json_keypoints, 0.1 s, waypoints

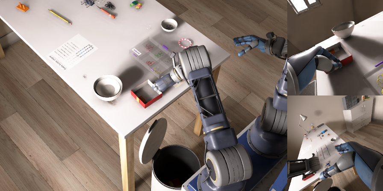R 526 -320 1020, 54 74 -40, 71 -66 -24, 81, tips 13 -10 103, 18 89 104, 3 90 105, -11 90 102. L 739 -72 770, 48 6 -87, 0 -100 -6, 0, tips 13 -33 104, 14 -44 105, 6 -38 53, -9 -35 47. Camera -40 730 2226, 43 -40 -81, -68 -74 1
{"right": {"points": [461.1, -408.2, 1068.6, 490.5, -286.7, 1032.4, 562.5, -352.9, 1008.6], "thumb": [12.5, -10.3, 103.3], "index": [17.8, 89.0, 104.3], "middle": [3.3, 89.6, 105.3], "ring": [-10.6, 89.9, 102.2]}, "left": {"points": [681.0, -78.4, 874.7, 739.1, -81.6, 769.3, 739.1, -61.6, 770.6], "thumb": [12.6, -32.6, 104.2], "index": [13.9, -43.7, 105.3], "middle": [5.6, -37.6, 53.1], "ring": [-8.8, -35.5, 47.0]}}

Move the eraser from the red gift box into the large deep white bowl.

{"right": {"points": [461.1, -407.6, 1068.4, 490.5, -286.1, 1032.2, 562.5, -352.2, 1008.4]}, "left": {"points": [680.8, -76.0, 875.5, 739.2, -81.4, 770.3, 739.2, -60.8, 771.2], "thumb": [13.1, -36.7, 102.7], "index": [14.4, -39.7, 103.8], "middle": [5.6, -37.6, 52.9]}}
